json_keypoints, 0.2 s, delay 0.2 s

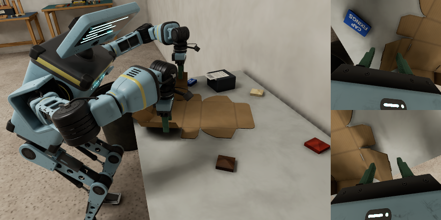R 529 -225 898, -1 7 -100, -4 -100 -7, 60. L 548 237 899, -1 -8 -100, -4 -100 8, 60. Base. Camera 647 -956 1396, -14 85 -51, 99 12 -7
{"right": {"points": [529.9, -233.7, 1018.2, 530.6, -184.9, 901.4, 527.8, -265.0, 895.6]}, "left": {"points": [548.8, 245.8, 1018.2, 546.3, 196.8, 901.6, 549.3, 276.4, 895.5]}, "base": [0.0, 0.0, 0.000]}

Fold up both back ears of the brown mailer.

{"right": {"points": [606.4, -237.3, 1022.8, 608.1, -186.4, 907.0, 605.3, -266.4, 899.7]}, "left": {"points": [625.4, 245.8, 1022.9, 624.0, 194.9, 907.1, 627.0, 274.4, 899.7]}}
